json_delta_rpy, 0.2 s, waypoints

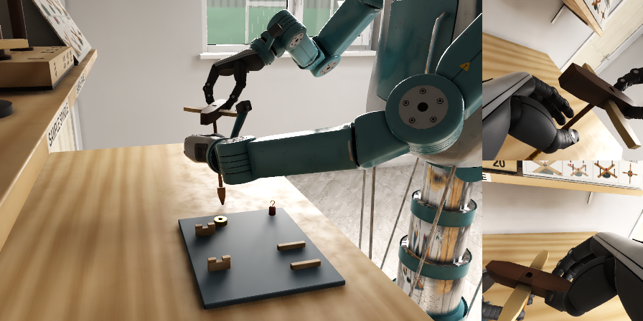R 451 -181 210, 31 44 -84, 86 -51 5, 19, tips 15 29 124, 23 63 126, 6 63 125. L 470 -129 137, -44 -88 -17, -90 42 13, 16, tips 15 -31 124, 24 -62 125, 7 -62 126. Base. Camera 582 716 388, -18 -93 -33, -98 19 1

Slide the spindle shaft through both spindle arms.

{"right": {"position": {"x": -0.7, "y": 0.5, "z": -6.3}, "rotation": {"roll": 0.0, "pitch": -0.1, "yaw": 0.0}, "grip": 0.05, "thumb": {"thumb_x": 4.3, "thumb_y": 26.9, "thumb_z": -9.9}, "index": {"index_x": -2.3, "index_y": -17.1, "index_z": -6.7}, "middle": {"middle_x": -0.7, "middle_y": -8.8, "middle_z": -3.6}}, "left": {"position": {"x": 0.1, "y": 0.0, "z": 0.0}, "thumb": {"thumb_x": 0.0, "thumb_y": 0.2, "thumb_z": 0.0}, "index": {"index_x": 0.0, "index_y": 0.6, "index_z": 0.0}, "middle": {"middle_x": 0.0, "middle_y": -0.1, "middle_z": 0.0}}, "base": {"forward": -0.3, "left": 0.0, "turn_left": 0.0}}
